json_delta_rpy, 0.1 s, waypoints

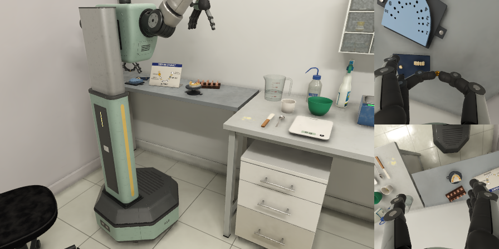R 383 -232 1228, 0 -1 -100, 0 100 -1, 126, tips 0 -75 145, 23 74 147, 0 74 147, -23 74 147. L 433 528 860, 3 -3 -100, -53 85 -4, 4, tips 0 13 129, 23 -80 144, 0 -9 131, -23 -78 145. Base. Camera -854 -1210 1350, 68 61 -41, 66 -75 -1

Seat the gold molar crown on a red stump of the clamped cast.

{"right": {"position": {"x": 1.6, "y": 0.7, "z": -0.4}, "rotation": {"roll": 0.5, "pitch": 0.3, "yaw": 0.0}}, "left": {"position": {"x": -36.6, "y": -134.2, "z": 17.2}, "rotation": {"roll": -0.9, "pitch": 0.0, "yaw": -47.0}, "grip": 0.00, "thumb": {"thumb_x": 0.0, "thumb_y": -8.0, "thumb_z": -5.1}, "index": {"index_x": 0.0, "index_y": 2.0, "index_z": 0.0}, "middle": {"middle_x": 0.0, "middle_y": 12.0, "middle_z": -7.1}, "ring": {"ring_x": 0.0, "ring_y": 0.6, "ring_z": 0.3}}, "base": {"forward": -0.4, "left": 0.0, "turn_left": 0.0}}
